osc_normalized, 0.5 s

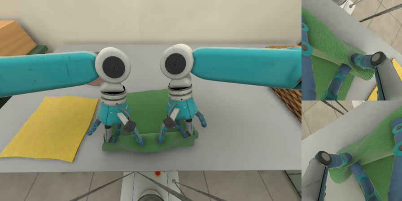R 262 -101 64, -46 -19 -87, 83 27 -50, 1, tips 0 -9 121, 75 0 122, 0 5 118, -75 0 122. L 246 108 64, -48 12 -87, -86 13 49, 4, tips 0 7 121, 84 0 119, 0 -10 120, -80 0 120. Base. Head 0 54. Camera 149 0 395, 58 0 -81, 0 -100 0

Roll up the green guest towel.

[0.145, 0.020, -0.067, -0.088, 0.255, -0.044, 1.00, 0.000, 0.000, 0.000, 0.000, 0.000, 0.000, 0.000, 0.000, 0.000, 0.000, 0.000, 0.000, 0.123, 0.020, -0.067, 0.030, 0.274, 0.102, 1.00, 0.000, 0.000, 0.000, 0.000, 0.000, 0.000, 0.000, 0.000, 0.000, 0.000, 0.000, 0.000, 0.000, 0.000, 0.000, 0.000, 0.000]
